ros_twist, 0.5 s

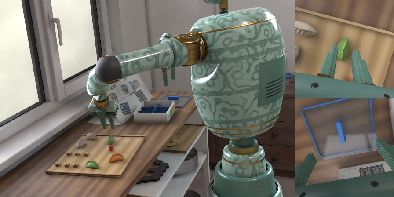R 588 -166 124, 0 0 -100, -43 90 0, 110. L 410 385 89, 19 -29 -94, -83 -56 0, 26. Base. Camera -992 1359 740, 72 -62 -31, -67 -74 -9

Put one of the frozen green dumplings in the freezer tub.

right_twist: {linear: {x: 0.000, y: 0.000, z: 0.000}, angular: {x: 0.00, y: 0.00, z: 0.00}}
right_gripper: {position: 0.110}
left_twist: {linear: {x: 0.001, y: 0.001, z: -0.054}, angular: {x: 0.00, y: 0.00, z: -0.02}}
left_gripper: {position: 0.042}
cmd_vel: {linear: {x: 0.000, y: 0.000}, angular: {z: 0.000}}
